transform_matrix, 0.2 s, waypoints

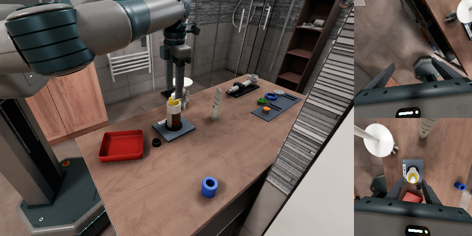R 668 -207 178, 0 0 -100, 36 -93 0, 60. L 563 216 252, 0 0 -100, 0 -100 0, 128. Camera 593 -798 491, 12 80 -59, 99 -14 2
right matrix: 0.933 0.359 -0.003 0.668 0.359 -0.933 -0.005 -0.207 -0.005 0.003 -1.000 0.178; gripper: 0.060
left matrix: 1.000 0.002 -0.003 0.563 0.002 -1.000 -0.001 0.216 -0.003 0.001 -1.000 0.252; gripper: 0.128

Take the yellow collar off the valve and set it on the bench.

right matrix: 0.933 0.360 0.000 0.670 0.360 -0.933 -0.004 -0.206 -0.002 0.003 -1.000 0.146
left matrix: 1.000 0.003 -0.003 0.563 0.003 -1.000 -0.001 0.216 -0.003 0.001 -1.000 0.252
